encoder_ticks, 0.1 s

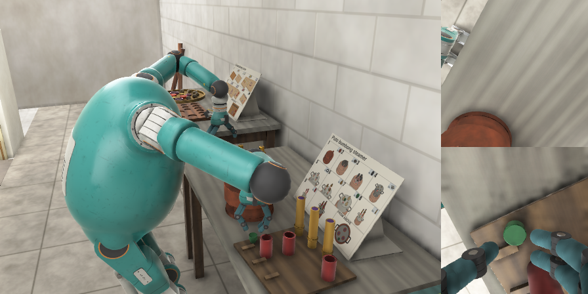R joints 66 71 -71 133 66 -79 97, 325 -215 74, 0 0 -100, 96 -30 0, 31, tips 0 -24 145, 12 23 146, -12 23 146. L joints 97 84 -84 133 -91 76 101, 363 245 191, 0 2 -100, 87 50 1, 126, tips 0 95 132, 12 -93 134, -12 -93 134. Torso joints 443. Base. Camera -85 -1190 769, 28 89 -37, 95 -30 -2
2803,2852,1237,3563,2800,1152,3149,31,0,-24,145,12,23,146,-12,23,146,3150,3000,1088,3562,1018,2909,3197,126,0,95,132,12,-93,134,-12,-93,134,443,0,0,2048

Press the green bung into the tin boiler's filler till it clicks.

2784,2833,1223,3544,2762,1165,3139,31,0,-24,145,12,24,146,-12,23,146,3150,3000,1088,3562,1018,2909,3197,126,0,95,131,12,-94,134,-12,-94,134,443,0,0,2048
